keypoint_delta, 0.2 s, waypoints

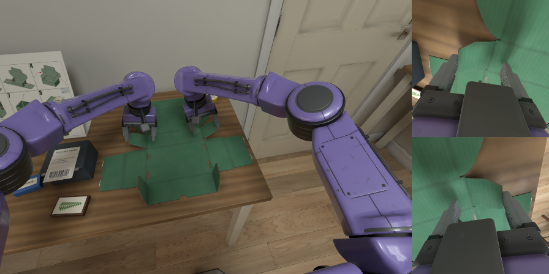R -2 523 502, 22 98 5, 96 -22 19, 78. L -232 523 455, -21 98 -4, 96 22 20, 78. Base. Camera 568, 0 76 65, 100 0 0

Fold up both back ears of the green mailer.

R529502507453493490487515496 L471503495542493508518516503 B500500500
